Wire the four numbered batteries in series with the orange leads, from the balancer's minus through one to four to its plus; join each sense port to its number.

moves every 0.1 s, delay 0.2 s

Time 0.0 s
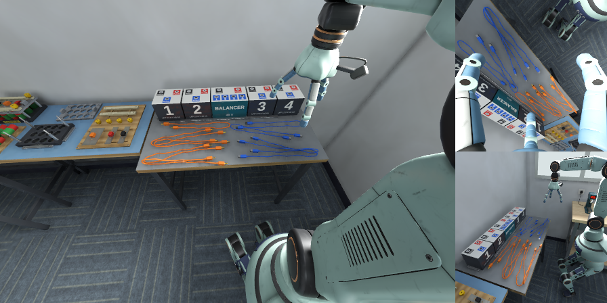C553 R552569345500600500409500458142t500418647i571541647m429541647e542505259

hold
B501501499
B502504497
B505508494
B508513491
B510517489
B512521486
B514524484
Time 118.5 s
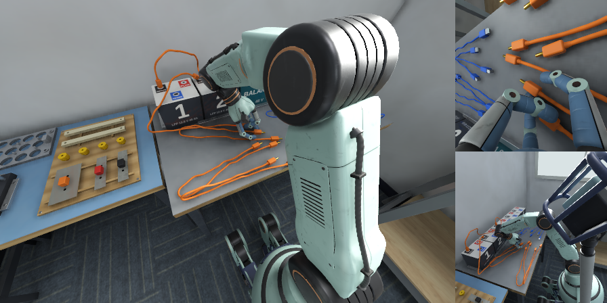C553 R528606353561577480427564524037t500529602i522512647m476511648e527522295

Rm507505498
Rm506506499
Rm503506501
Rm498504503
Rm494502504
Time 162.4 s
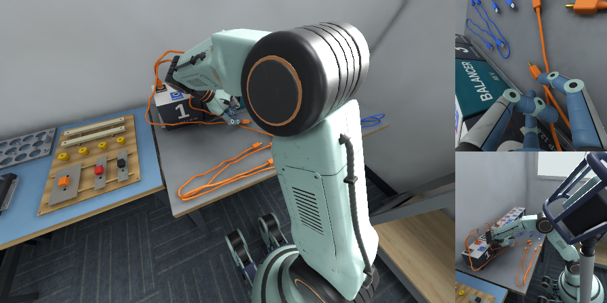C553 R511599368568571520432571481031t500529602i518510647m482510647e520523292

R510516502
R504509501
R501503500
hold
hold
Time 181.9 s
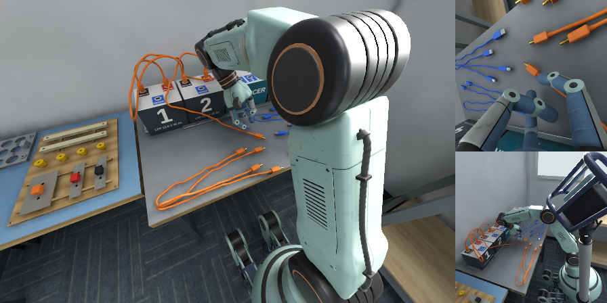C553 R520594353552582475427558536030t500529602i518510646m482510647e528521294

R485500493 B500483500
R485500494 B500483500
R484500493 B500483500
R485500493 B500483500
R486500494 B500484500
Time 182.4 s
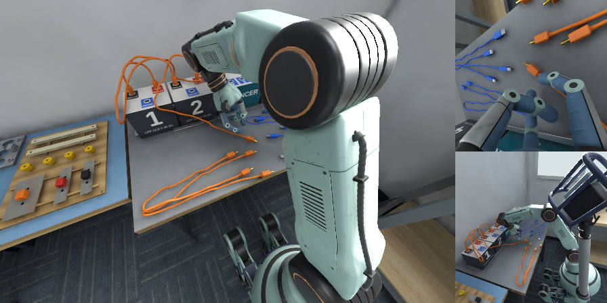C553 R513594349552582475427558536031t500529602i518510646m482510647e526522294

R485500494 B500484500
R486500494 B500485500
R486500494 B500485500
R487500494 B500485500
R487501494 B500485500
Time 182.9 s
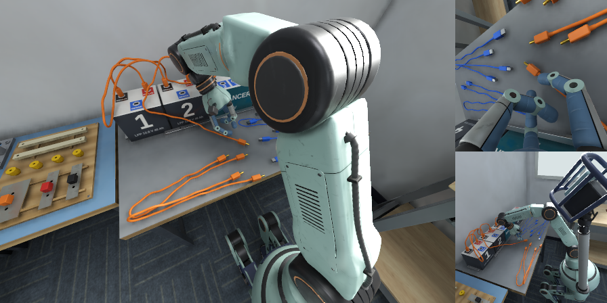C553 R504594345552582475427558536030t500529602i518510646m482510647e522523293

R488500495 B500487500
R489500495 B500488500
R490500495 B500489500
R491500496 B500489500
R491500496 B500490500
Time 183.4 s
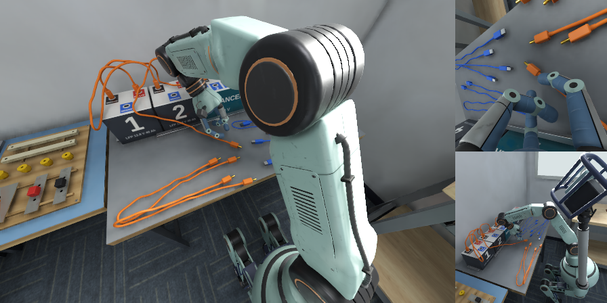C553 R497595342552582475427558536030t500529602i518510646m482510647e520524293

R492500497 B500492500
R493500497 B500493499
R494500497 B500494499
R496500498 B500495500
R497500499 B500496501
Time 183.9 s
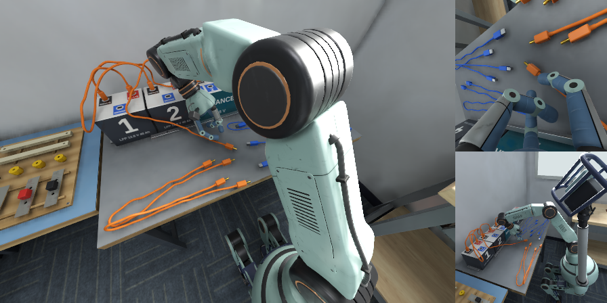C553 R493594340552582475427557536031t500529602i518510646m482510647e518525293

R498500499 B500497500
hold
hold
hold
hold
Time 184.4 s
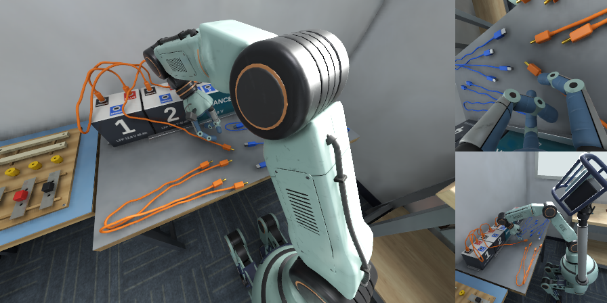C553 R491594339552582475427558536031t500529602i518510646m482510647e517525293

R500500500
hold
hold
R501501499
R506506497500499500500
R511512494
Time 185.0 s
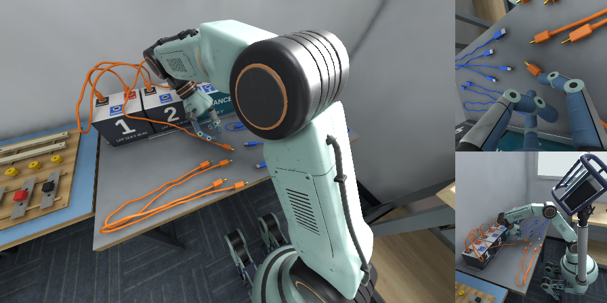C553 R491594339552582475427558536030t500529602i518510646m482510647e517525293

R514518492500498500500
R515523492500497500500
R512521494
R507517496
R502509499
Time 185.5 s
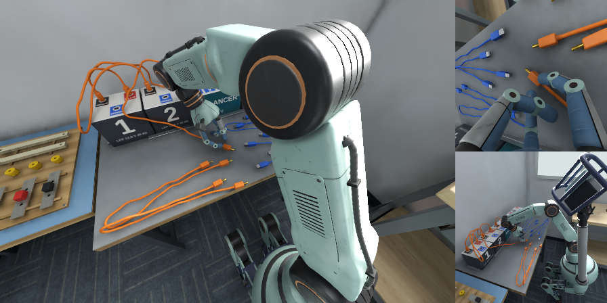C553 R497602336553582476426558534030t500529602i518510646m482510647e520522290

hold
R500500500i500501500m499501500
Ri500502500
Ri491496500m504498500
Ri490495500m511494499
Ri490495500m512493498
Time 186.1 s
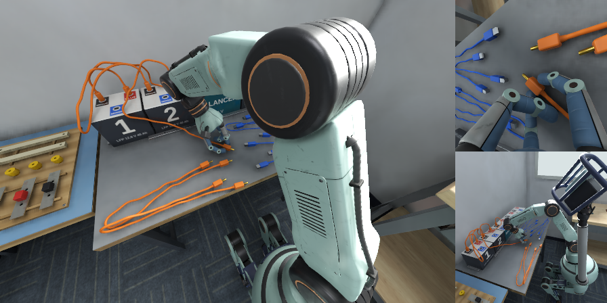C553 R499607335553582477425558533030t500529602i518510646m482510646e520522290

Ri488493497m512493497
Ri485494495m515494496
Rm516496495
hold
Ri485498494
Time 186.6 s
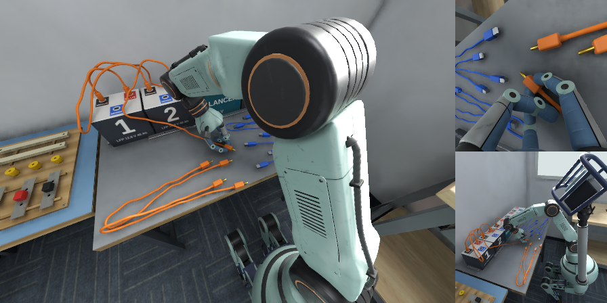C553 R499607335553582477425558533022t500529602i513504649m486504648e520522290

Rm515498494
hold
hold
R502488504
R504475508502500500500
R506470511510501499500
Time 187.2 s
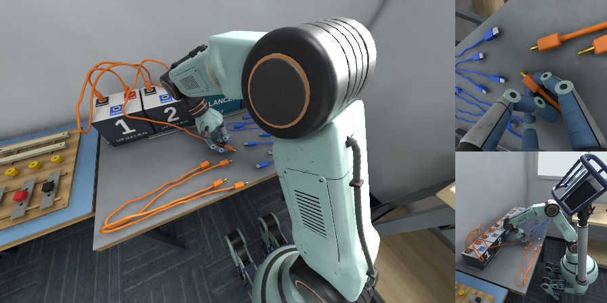C553 R499607335553582477425558533022t500529602i514503649m487503649e520522290

R508471513518501497500
R508474515522501496500
R508475517524502497500
R509476519526503498500
R510477520526503499500
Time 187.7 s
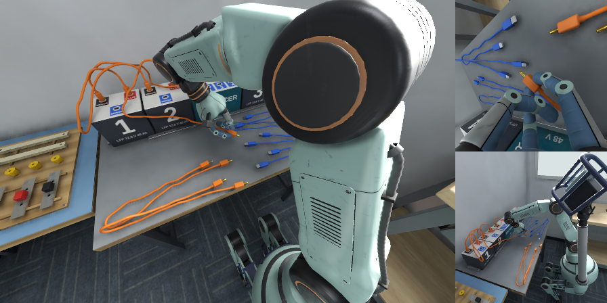C553 R502592342555583495428551547022t500529602i514503649m487503649e525517284

R509478522525504501500
R508479523524505503500
R509479525524506504500
R509480526524507505500
R508482528524508507500
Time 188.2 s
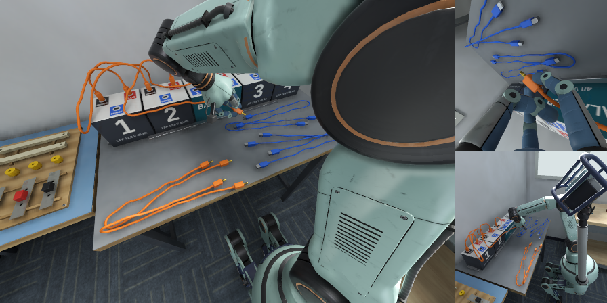C553 R507580355555578529432522570022t500529602i514503649m487504649e533511276

R508483528523508509500
R508484530522509510500
R507486530520509512500
R505488531519509514500
R504489532519510515500
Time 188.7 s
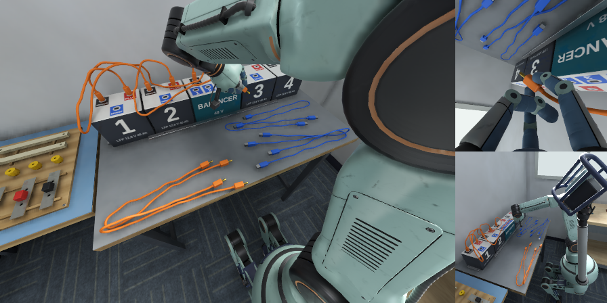C553 R511569371551568553445479581022t500529602i514503649m488505649e536510274

R503491532518510516500
R503493532516509517500
R502495532515508519500
R500498532514508520500
R499500530513508520500
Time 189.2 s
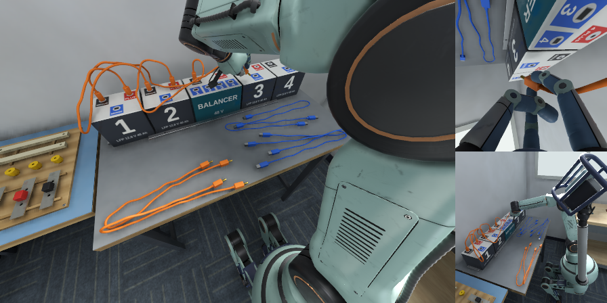C553 R513564389544562565471441575022t500528602i515499649m490508649e535511277

R500501531513508521500
R500504533511507521500
R499506535509506519500
R499509533506504512500
R499508528
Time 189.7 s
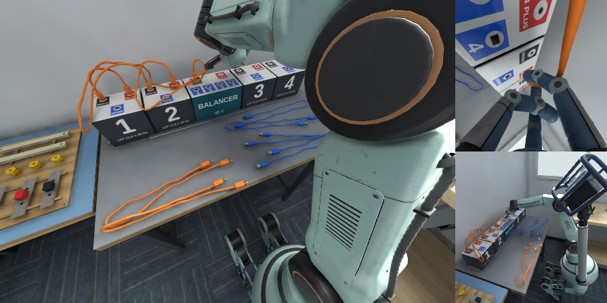C553 R511564404532559574504421562023t500529602i512488644m497512647e534514283

R498506516
hold
R500500499t500500499
hold
hold
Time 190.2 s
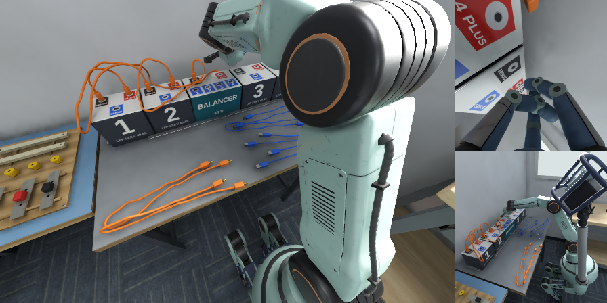C553 R509567416527558577518419556012t500529602i501495642m499508646e531519291

R500500500t500500501
hold
hold
hold
hold
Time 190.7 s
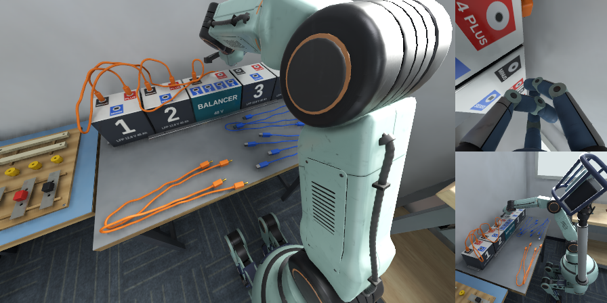C553 R509567416526558577518419556012t500529602i501495642m499508646e531518290

Ri510511504m488500501
Rt500500499i508510502m487500500
Ri509510502m487500500
Ri512509502m490503500
Rm494503501
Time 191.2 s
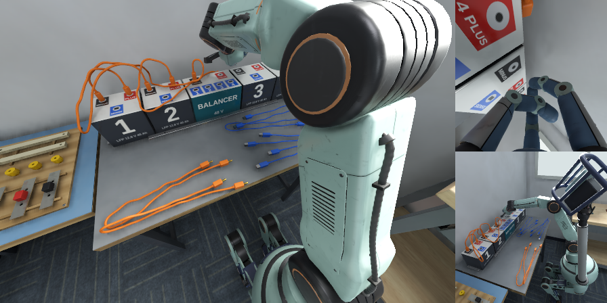C553 R509567416526558577518419556016t500529602i507503644m490507646e531518290

hold
Rt500500501i504502501
hold
hold
R502497487
R503494473500499499500
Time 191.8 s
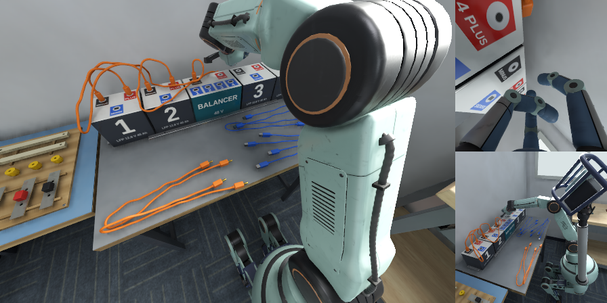C553 R509567416526558577518419556030t500529602i518510646m482510646e531518290

R502492467498494495500
R500493468496489490500
R498494471494485485500
R496495474493483483500
R495496476493482483500
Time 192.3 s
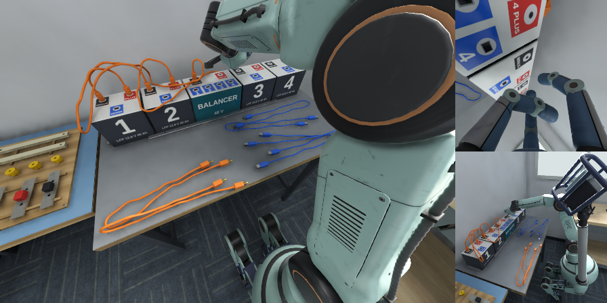C553 R510564404524558578506419558030t500529602i518510646m482510647e536512279

R495495476493482483500
R493495477493482483500
R492496477493481483500
R491496477494482483500
R490495478494482483500
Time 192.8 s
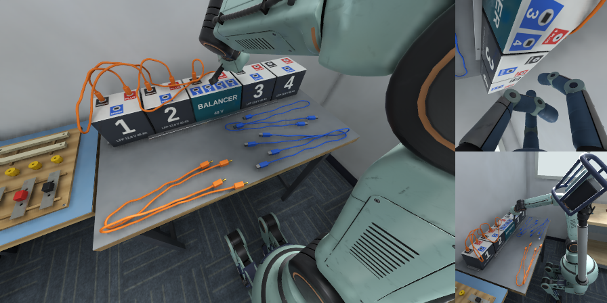C553 R507562390517561578461432562030t500529602i518510646m482510647e541508268

R488496479493482483500
R488496480493482483500
R486497480493481483500
R485496480493481483500
R484497481493482483500
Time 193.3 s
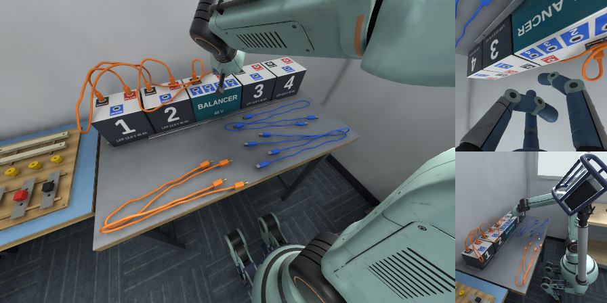C553 R501560378511565575423458548030t500529602i518510646m482510647e546506261

R483497482493482483500
R483497483494482483500
R482498484494482483500
R481498485493481483500
R480498486493481483500
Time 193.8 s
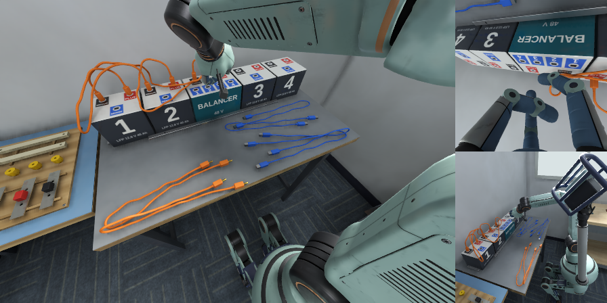C553 R492558367508571570402491520030t500529602i518510646m482510647e548505261

R479499487494482483500
R477499488494482483500
R477499491493482483500
R476500493493481483500
R475501496494481483500
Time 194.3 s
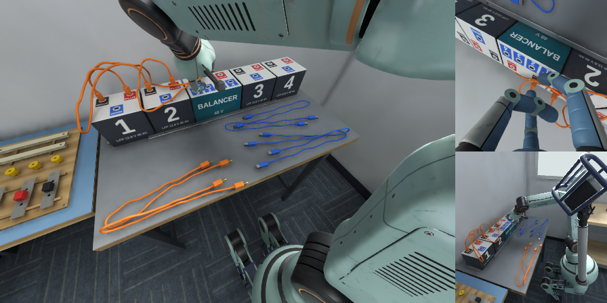C553 R481557359508576564404524485030t500529602i518510646m482510647e544506265

R475502499494482483500
R475503503494482483500
R476504506494481483500
R478505510494481483500
R480505515494482483500
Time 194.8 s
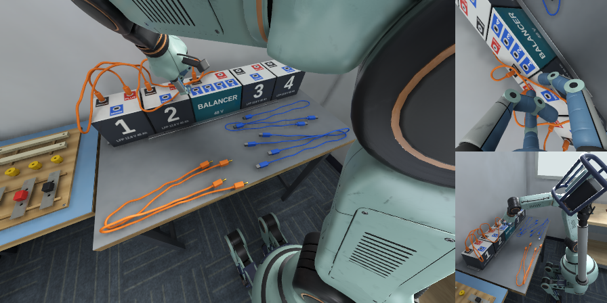C553 R468558357513580558428548450030t500529602i518510646m482510647e532510272

R482506519494482483500
R485506521494483484500
R488506522497489490500
R490506522
R495504515
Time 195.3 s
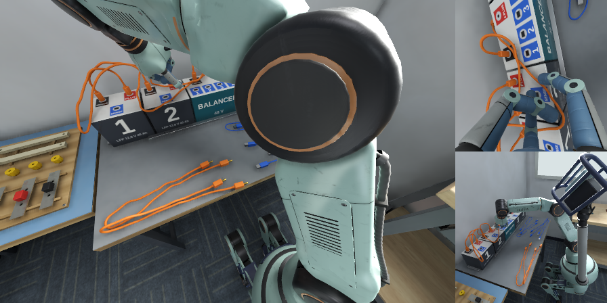C553 R458561365520582554466557425030t500529602i518510646m482510647e516519282

hold
hold
hold
R501507502
R504514505
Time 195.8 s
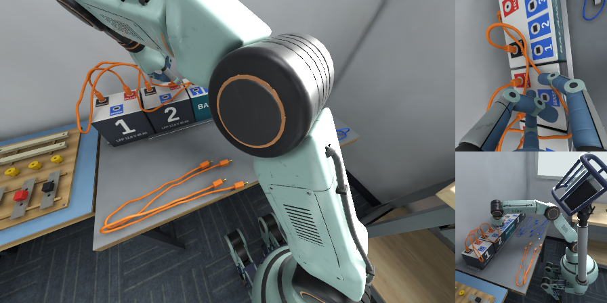C553 R455562371520582554471558424031t500529602i518510646m482510647e512524286

R505521507
R505525508
R504522506
R502516503
R501508501
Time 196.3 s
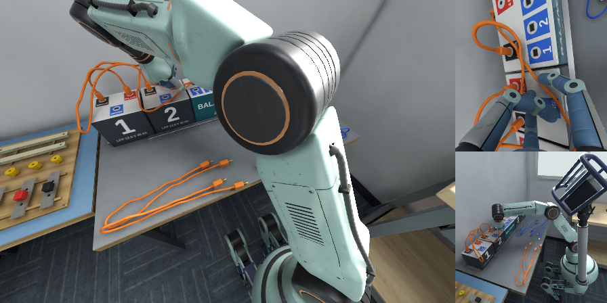C553 R457571374520582554471558424030t500529602i518510646m482510647e513523287

hold
hold
hold
Ri491495500m509495500
Ri488493499m512493498
Ri488493498m513493497
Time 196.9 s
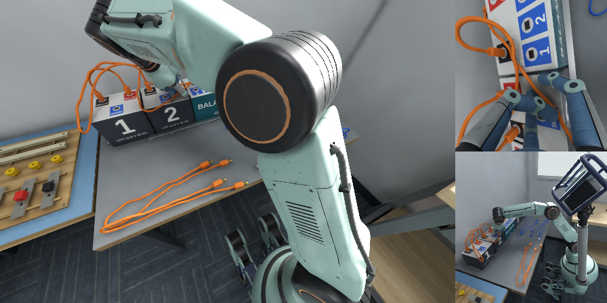C553 R457575375520582554471558424030t500529602i518510646m482510647e513523287

Ri491495497
hold
hold
hold
hold
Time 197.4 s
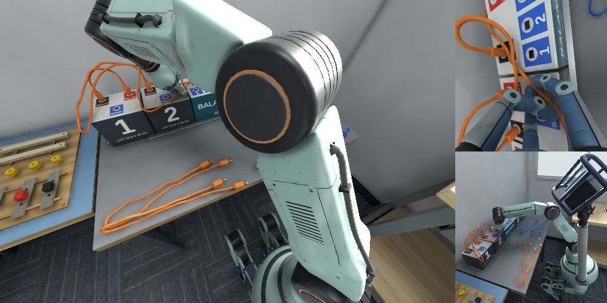C553 R457575375520582554471558424017t500529603i510504646m491504646e513523287

hold
R496499494
R492498488
R489498482
R488497478
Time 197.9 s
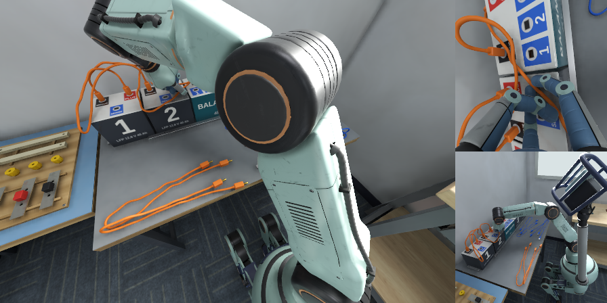C553 R457575374520582554471558424017t500529602i510503646m491503646e513523287

R486496476
R486496476t500500499
R486497477
R487497478
R489498482
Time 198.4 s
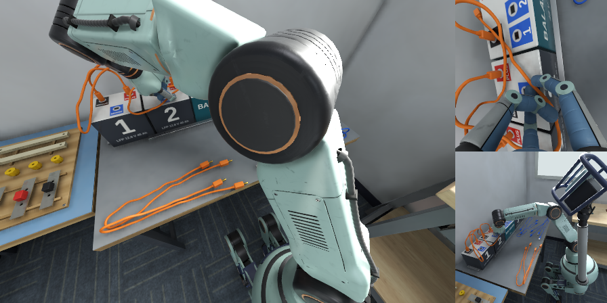C553 R451573364520581554471558424016t500529602i510503646m491503646e512522283

R492498487
R495499492t500500501
hold
hold
hold
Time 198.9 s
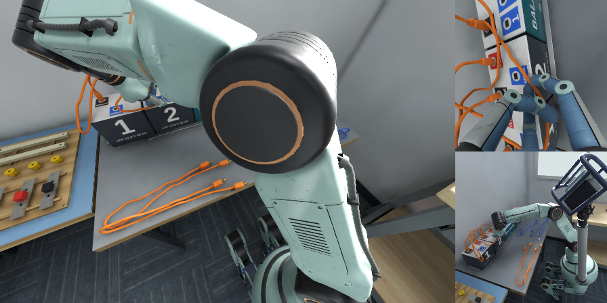C553 R445572354520581554471558424016t500529602i510501646m491500646e510522280

R502491500499499500500
R507482502499497501500t500500499
R511474505499496501500
R514469507499496500500
R514468510498496500500
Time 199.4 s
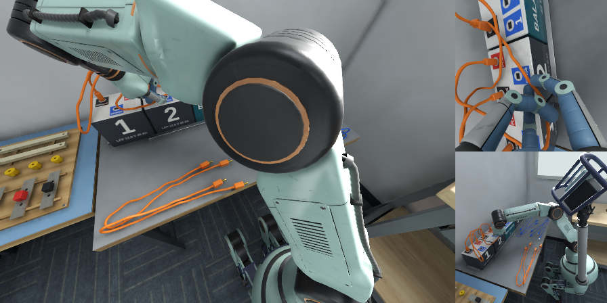C553 R447569355519582554472557423016t500529602i510502646m491501646e512521280

R514469513498495500500
R514470515499495500500t500500501
R513469516500495500500
R511469513499496500500
R509468508499496500500
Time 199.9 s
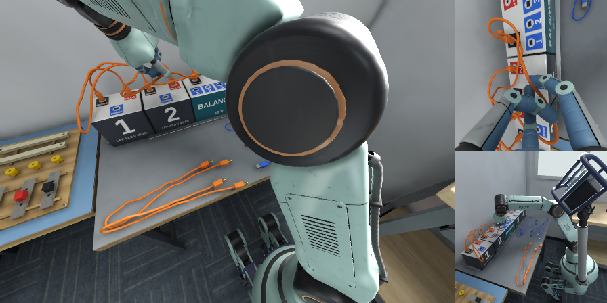C553 R454552361514584553479555419016t500529602i510503647m491502646e516519281

R503469496499496500500
R498471484499496500500t500500499
R496478482500496500500
R497486487500497500500
R498493493
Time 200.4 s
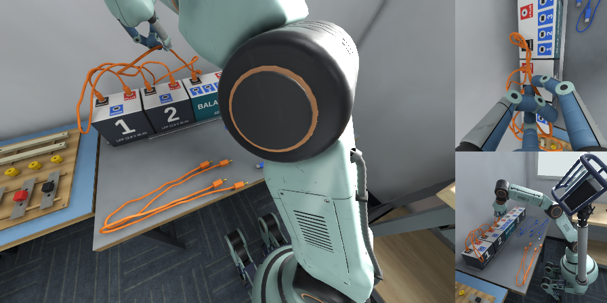C553 R457535361509585552485553416016t500529602i510504647m491502646e514521282

R499498497
Rt500500501
hold
hold
R503498501500504502500
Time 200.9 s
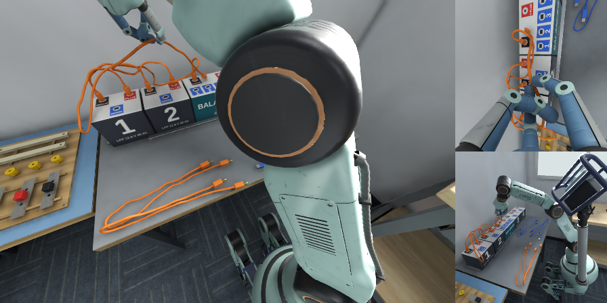C553 R456532357508585552488553416016t500529602i510504647m491502646e514520281

R508496502500508505500
R512494503500510507500t500500499
R514493503500512508500
R514493504500514508500
R514494506500515509500
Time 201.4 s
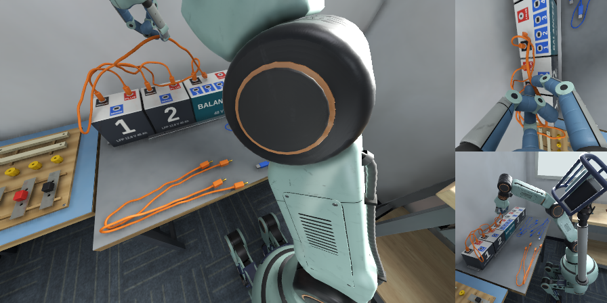C553 R460530359507586551473551418016t500529602i509504647m491502646e515519281

R514495508500514509500
R514496508500514508500t500500501
R514498509500514508500
R513499511500514508500
R513499511500514509500
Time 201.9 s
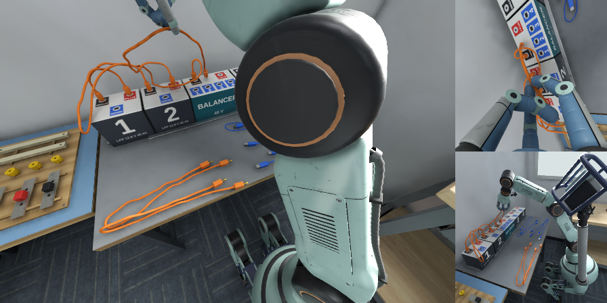C553 R467527362507587549444544430016t500529602i509503646m491503646e518519283

R511500512500514509500
R512501512501514508500t500500499
R510502512500513508500
R509501509500511507500
R506501507500508505500
